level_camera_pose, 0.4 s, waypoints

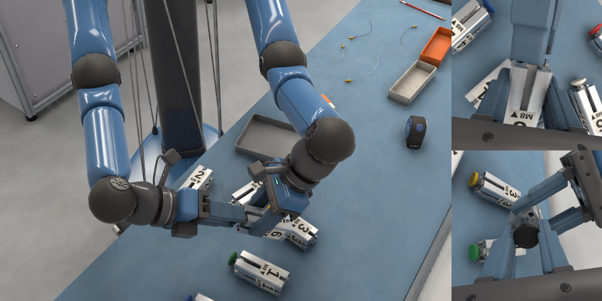R 10 717 510, 86 47 19, 51 -81 -28, 29. L 53 735 517, -50 86 -7, -15 -1 99, 40. Camera 870, 0 73 69, 100 0 0
R503679378586547519551419472029 L513684379450586493485499599040

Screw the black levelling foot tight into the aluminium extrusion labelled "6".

R503679378588545515529474408027 L513684379451587492484500599030
